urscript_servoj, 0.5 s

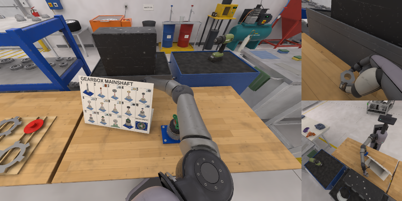R joints 91 44 60 52 -41 -22 12, 692 -271 34, 18 54 -82, 95 -32 0, 14, tips 13 22 104, 14 59 105, 5 38 53, -8 35 47. Torso joints 772. Base. Head -35 48. Camera 116 -48 583, 55 -38 -74, -58 -82 0
servoj([1.5854, 0.7714, 1.0559, 0.9116, -0.7227, -0.3887, 0.2083])
rq_move(211)
set_thumb([0.013, 0.022, 0.104])
set_index([0.014, 0.059, 0.105])
set_middle([0.005, 0.038, 0.053])
set_ring([-0.008, 0.035, 0.047])
set_torso([0.772])
set_base([0.000, 0.000, 0.0000])
set_head([-0.6126, 0.8369])

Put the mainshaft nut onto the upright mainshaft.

servoj([1.8257, 0.9421, 0.9502, 1.0701, -0.7807, -0.5037, 0.2589])
rq_move(255)
set_thumb([0.015, 0.041, 0.098])
set_index([0.016, 0.040, 0.099])
set_middle([0.005, 0.038, 0.052])
set_ring([-0.008, 0.036, 0.047])
set_head([-0.6101, 0.8363])
